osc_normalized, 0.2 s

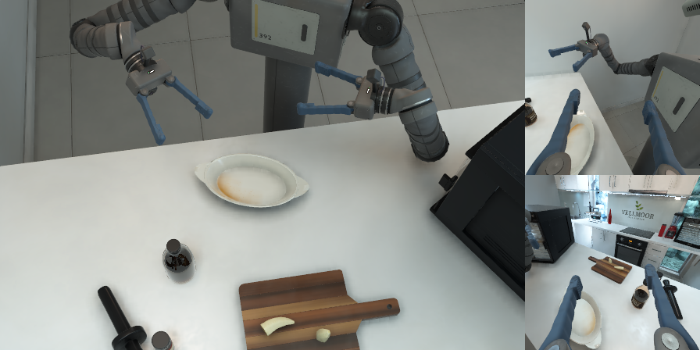R 506 -126 342, 54 79 -27, 84 -49 24, 124. L 310 123 332, -5 -98 -19, -99 6 -8, 124. Camera 1163 239 1506, -45 -12 -89, -29 96 2

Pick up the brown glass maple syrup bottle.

[0.184, -0.060, -0.227, 0.014, 0.068, -0.034, -1.00, 0.073, -0.188, 0.006, -0.039, -0.045, -0.136, -1.00]
